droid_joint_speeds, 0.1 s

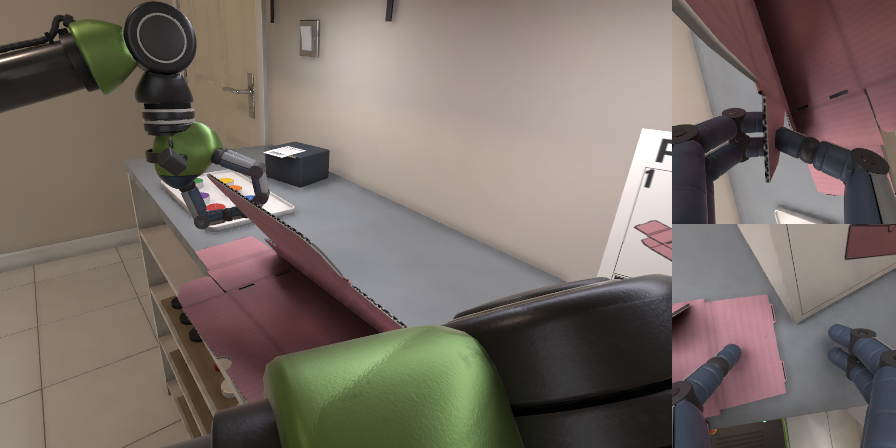R joints 18 -11 103 43 -78 59, 493 -270 23, 50 -10 -86, -7 -99 7, 78, tips 0 -48 146, 12 47 147, -12 47 146. L joints -7 -7 114 7 -107 -25, 479 109 94, 52 -44 -73, -65 35 -67, 0, tips 0 0 125, 12 -15 130, -12 -12 130. Torso joints 747. Base. Camera 277 -332 313, 56 71 -42, 80 -60 5

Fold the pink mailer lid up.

[0.00, -0.01, 0.01, 0.00, 0.00, 0.00, 0.36, 0.000, 0.000, 0.000, 0.000, 0.000, 0.000, 0.000, 0.000, 0.000, 0.03, 0.04, -0.03, 0.05, -0.08, -0.02, 1.00, 0.000, 0.000, 0.000, 0.000, 0.000, 0.000, 0.000, 0.000, 0.000, 0.000, 0.000, 0.000, 0.00]
